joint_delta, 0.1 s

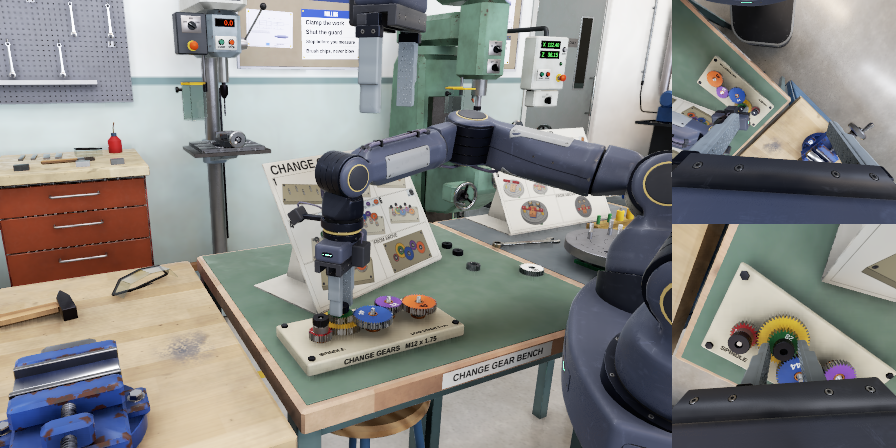R joints 4 78 60 73 -78 84 -117, 530 31 67, 0 -1 -100, 1 -100 1, 34. L joints -21 9 1 78 -19 100 20, 402 194 417, 0 0 -100, 0 100 0, 110. Torso joints 577. Base. Camera 206 764 449, 40 -87 -29, -91 -42 1

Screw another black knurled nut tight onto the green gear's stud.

R505505511498495507233466 L500500500498500501500500 B500500500
